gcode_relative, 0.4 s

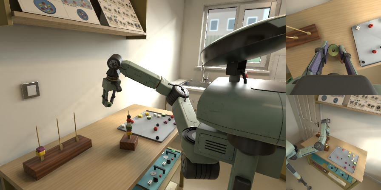R 780 -142 274, 32 -9 -94, -29 -96 0, 31. Base. Camera 128 550 574, 50 -82 -27, -85 -52 1

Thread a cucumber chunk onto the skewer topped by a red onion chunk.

G91 G1 X34.7 Y84.4 Z16.9 A0.2 B0.1 C4.5 S28.0
